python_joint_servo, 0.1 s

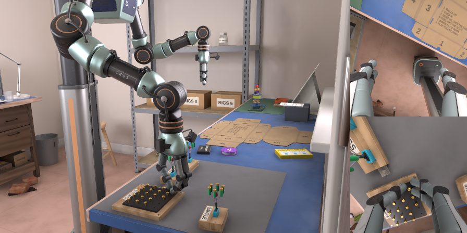R joints -11 43 71 47 -65 28, 318 -545 34, 0 0 -100, 74 -68 0, 8, tips 0 -13 146, 12 12 146, -12 12 147. L joints 3 18 110 19 -111 96, 420 313 209, 0 0 -100, 0 -100 0, 126, tips 0 75 145, 12 -74 147, -12 -74 147. Torso joints 830. Base. Camera 383 -1301 389, -7 97 -22, 100 6 -3
right.servo_j([-0.193, 0.743, 1.232, 0.820, -1.138, 0.493])
right.gripper.move(0.008)
right.move_thumb(0.000, -0.013, 0.146)
right.move_index(0.012, 0.012, 0.146)
right.move_middle(-0.012, 0.012, 0.147)
left.servo_j([0.051, 0.315, 1.912, 0.339, -1.945, 1.682])
left.gripper.move(0.126)
left.move_thumb(0.000, 0.075, 0.145)
left.move_index(0.012, -0.074, 0.147)
left.move_middle(-0.012, -0.074, 0.147)
torso.move(0.830)
base.move(0.000, 0.000, 0.000)

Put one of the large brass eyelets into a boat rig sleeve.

right.servo_j([-0.192, 0.741, 1.228, 0.819, -1.135, 0.492])
right.gripper.move(0.006)
right.move_thumb(0.000, -0.011, 0.146)
right.move_index(0.012, 0.009, 0.146)
right.move_middle(-0.012, 0.010, 0.147)
left.servo_j([0.052, 0.313, 1.911, 0.338, -1.946, 1.682])
